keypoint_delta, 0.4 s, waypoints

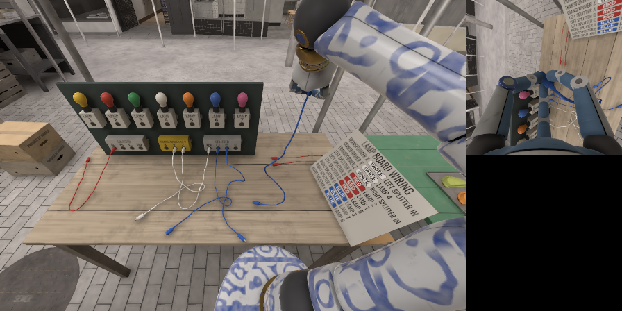R 215 227 477, 35 71 61, -37 70 -61, 12, tips 0 -11 145, 13 5 146, -15 7 146. Base. Head 0 46. Camera 775, 0 72 70, 100 0 0

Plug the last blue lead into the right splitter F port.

R452577522495509492503492507t500500500i494499498m506498497
